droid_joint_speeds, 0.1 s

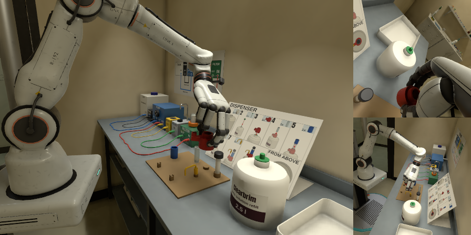R joints -18 17 98 -64 95 70, 567 37 956, -21 -2 -98, 27 -96 -4, 46, tips 22 32 177, 34 99 178, 9 99 177, -14 61 79, -31 59 72. Torso joints 444. Base. Camera 353 -560 1182, 17 96 -24, 99 -17 2

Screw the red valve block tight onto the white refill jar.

[0.32, -0.16, 0.01, 0.07, -0.69, -0.72, 0.78, 0.000, 0.000, 0.000, 0.000, 0.000, 0.000, 0.000, 0.000, 0.000, 0.000, 0.000, 0.000, 0.000, 0.000, 0.000, 0.000, 0.000, 0.000, 0.00]
